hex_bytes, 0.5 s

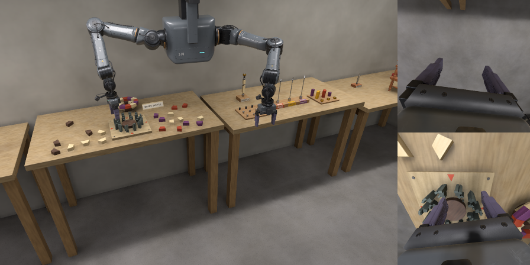R -557 828 1617, 0 100 0, -53 0 85, 79. L 381 817 1459, 0 100 0, 97 0 22, 94. Base. Camera 1782, -1 51 86, 100 2 0

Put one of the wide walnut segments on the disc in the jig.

CC5BD18087F1803543892800800800800800800000800800800
